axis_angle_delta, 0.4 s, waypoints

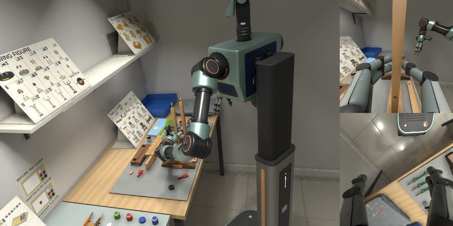R 433 -237 162, 0 0 -100, 0 100 0, 126, tips 0 -75 146, 12 74 147, -12 74 147. L 372 230 239, 58 -82 3, -82 -58 -1, 14, tips 0 17 145, 12 -15 146, -12 -15 145. Base. Camera -767 1035 992, 75 -51 -42, -62 -77 -15

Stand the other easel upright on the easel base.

right position: 0.0 0.0 0.0; rotation: 0.45 -0.89 0.02 0.1
left position: 0.0 0.1 -1.1; rotation: 0.53 0.70 0.47 0.1; gripper: 0.0; thumb: 0.0 -1.7 -0.7; index: 0.0 1.2 -0.4; middle: 0.0 1.5 -0.6
base: 0.0 0.0 0.0
